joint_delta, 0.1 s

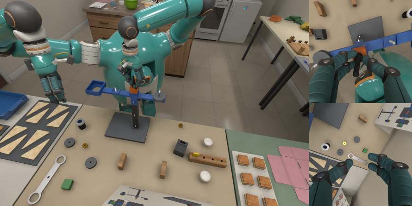R joints 111 102 -63 116 117 -105 44, 336 -351 428, 21 0 -98, 98 0 21, 30, tips 0 -24 145, 12 23 146, -12 23 147. L joints 145 33 -91 100 138 -76 128, 270 -82 364, 0 0 -100, -76 -65 0, 6, tips 0 11 146, 12 -15 147, -12 -10 146. Torso joints 484. Base. Camera 796 -199 805, -63 27 -73, 35 93 4

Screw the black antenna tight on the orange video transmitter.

R493496495499497504498501t500500500i500500500m500499500 L436497563498446459239494t500488495i500514495m500507497 T502 B500500500
